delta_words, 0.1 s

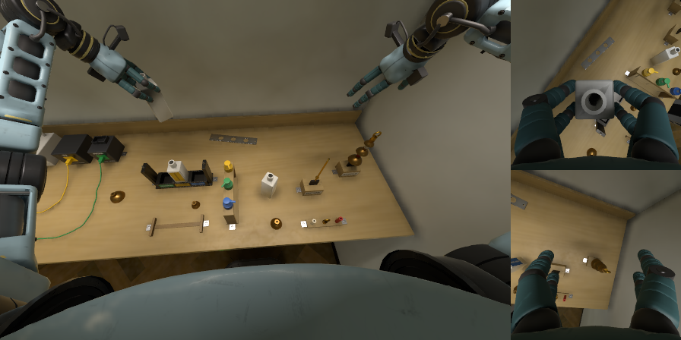R 341 286 444, 9 90 42, 93 -23 29, 112, tips 19 -66 131, 19 66 131, -19 66 131, -19 -66 131. L -322 307 478, 39 87 30, 61 0 -79, 44, tips 19 28 130, 19 -32 131, -19 -31 131, -19 29 131. Base. Camera 692, 0 85 53, 100 0 0

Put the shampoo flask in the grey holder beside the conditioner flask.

R right 0t500500500i500500500m500500500r500500500 L right 1 down 2 near 5 ccw 5 close 15t500482495i500531490m500530490r500471489 B500500500
